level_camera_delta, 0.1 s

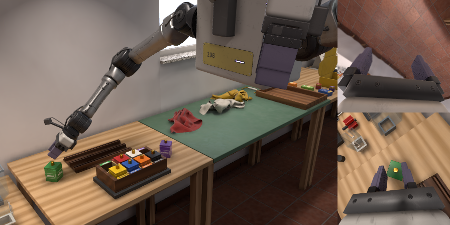R -485 657 1188, -67 72 -19, -27 0 96, 36. L 141 116 435, -17 98 -9, 26 13 96, 94. Camera 785, 0 37 93, 100 0 0

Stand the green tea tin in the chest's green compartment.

R497503499 L500500500500500500500
